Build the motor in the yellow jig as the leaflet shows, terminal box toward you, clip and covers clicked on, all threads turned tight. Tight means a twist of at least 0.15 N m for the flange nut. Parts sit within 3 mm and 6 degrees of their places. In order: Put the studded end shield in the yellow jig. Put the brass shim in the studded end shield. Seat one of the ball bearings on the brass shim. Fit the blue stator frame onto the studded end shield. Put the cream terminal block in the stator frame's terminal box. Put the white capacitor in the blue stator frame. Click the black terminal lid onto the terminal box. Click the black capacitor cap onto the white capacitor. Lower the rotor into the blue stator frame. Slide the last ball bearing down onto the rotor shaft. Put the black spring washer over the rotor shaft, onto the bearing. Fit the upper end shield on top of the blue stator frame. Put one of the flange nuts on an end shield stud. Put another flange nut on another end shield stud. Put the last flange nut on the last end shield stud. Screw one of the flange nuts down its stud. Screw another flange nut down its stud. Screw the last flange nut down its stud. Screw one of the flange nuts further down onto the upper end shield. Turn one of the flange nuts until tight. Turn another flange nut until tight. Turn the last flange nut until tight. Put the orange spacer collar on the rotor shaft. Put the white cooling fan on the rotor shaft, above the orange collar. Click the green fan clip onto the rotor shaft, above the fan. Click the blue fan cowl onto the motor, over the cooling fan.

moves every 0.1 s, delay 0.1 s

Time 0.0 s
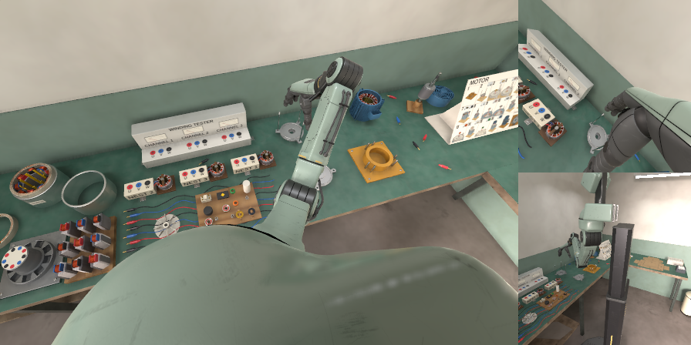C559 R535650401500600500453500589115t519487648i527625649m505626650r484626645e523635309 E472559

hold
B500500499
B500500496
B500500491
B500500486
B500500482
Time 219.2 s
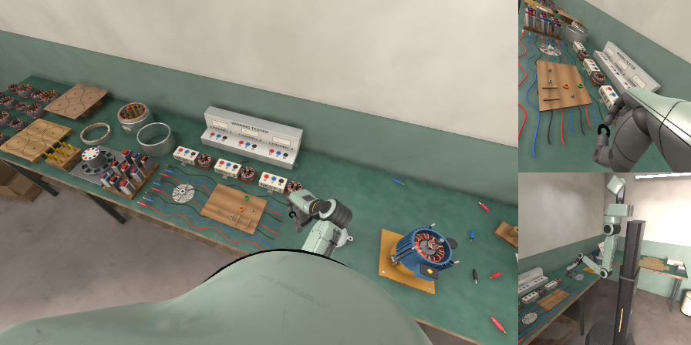C554 R536704346489599498469499595009t523535629i524574631m508553578r487549570e508665249 E519554

R558479494499512499500
R558480493499512500500
R558481491499511500500
R558481488500511499500
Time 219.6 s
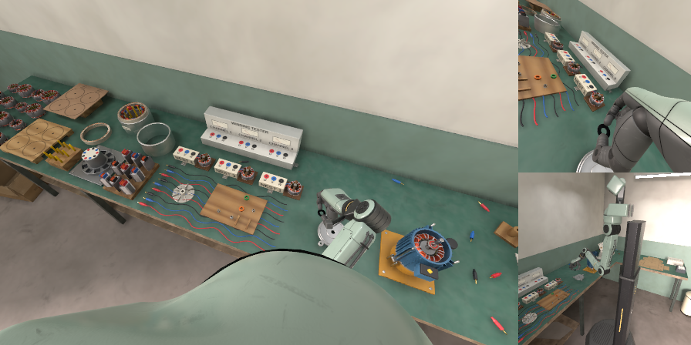C554 R561695342489599499487499599009t523535629i524574631m508553578r487551570e516664255 E519554

R557480486500511499500
R556481484499511499500
R556482483499511499500
R556483481499510499500
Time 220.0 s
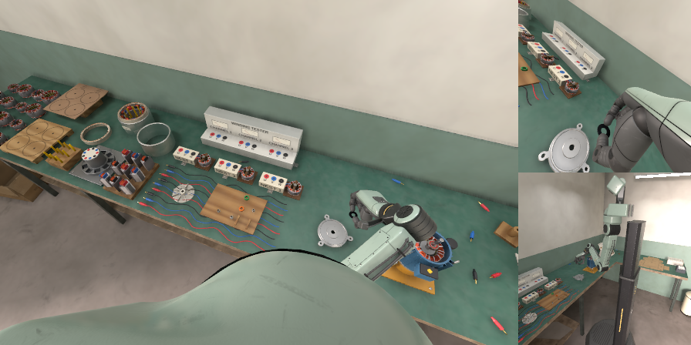C554 R586687336489599501504499600009t523535629i524574631m508553578r487551570e528661260 E519554

R555483479500510499500
R554483477500510500500
R554483476499509500500
R554484475499509499500
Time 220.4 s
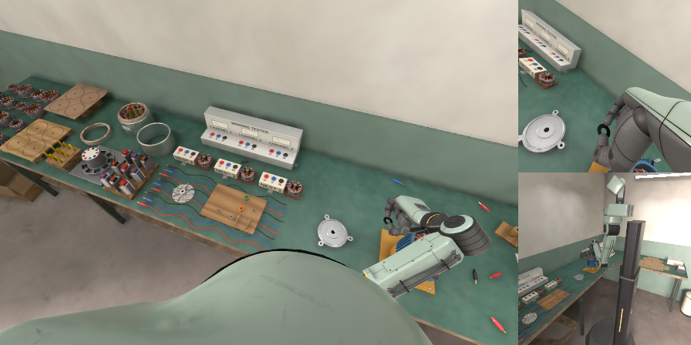C554 R610679326489599503519499598009t523535629i524574631m508553578r487551570e542657261 E519554

R552485474500509499500
R551485473500508499500
R547487475500508499500
R535495482499506499500
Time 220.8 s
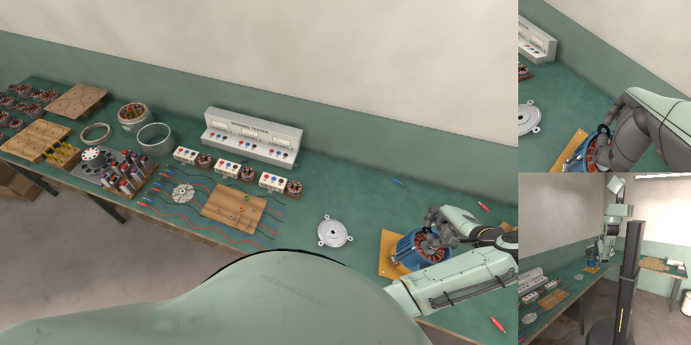C554 R633673315490599504531499595009t523535629i524574631m508553578r487551570e556649259 E519554

R520504489499503499500
R508505496
R501502500500501499500
hold
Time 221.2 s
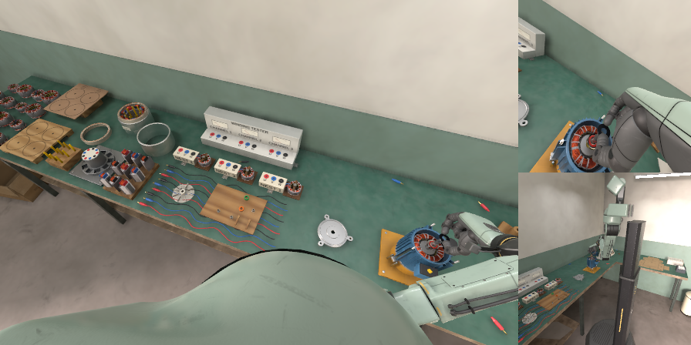C554 R641673310490599504535500594009t523535629i524574631m508553578r487551570e563646258 E519554

hold
R499503499500500498500
R498506498501500496500
R498506499
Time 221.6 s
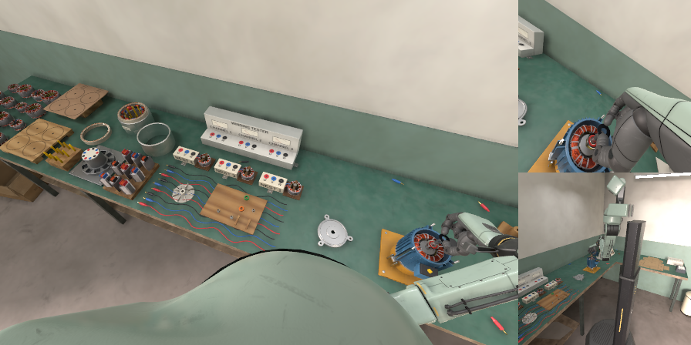C554 R641674310493600504536499593009t523535629i524574631m508553578r487551570e561646258 E519554

R500503501
R501502501
R501503501t499503499i501494497
R501502501
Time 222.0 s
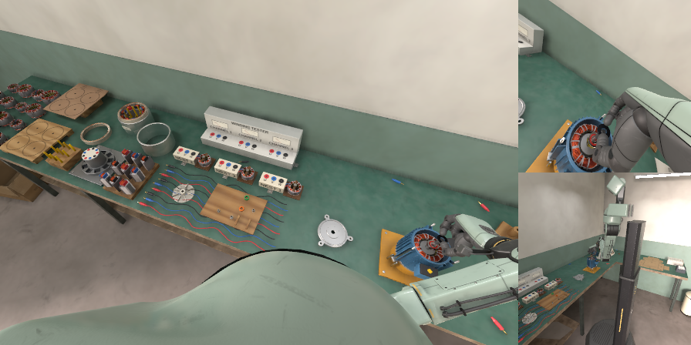C554 R641676310494600505536497593009t523535629i524574631m508553578r487551570e560648257 E519554

R501501501
R501501501
R500502501
R500502500
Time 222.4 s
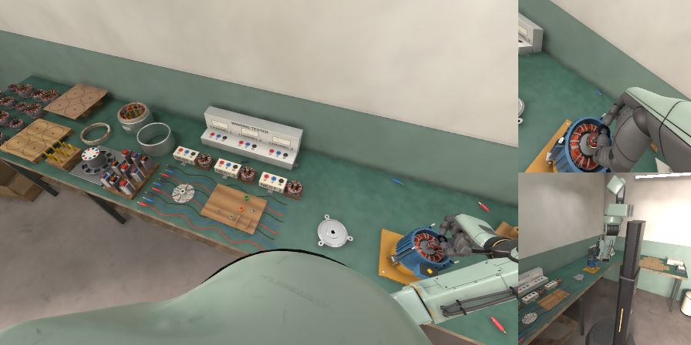C554 R642676311494600505536497593009t522535629i524574631m508553578r487551570e560647257 E519554

R500503500
R500507500
R500512500
R500516500
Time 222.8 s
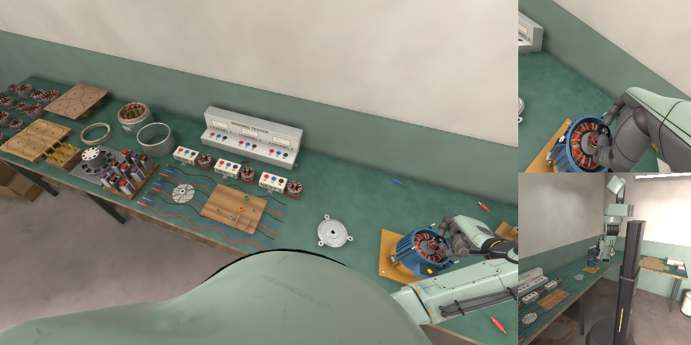C554 R642679311494600505536497593009t522535629i524574631m508553578r487551570e560648257 E519554

R499517500
R499515500500500499500
R500512500
R500506500
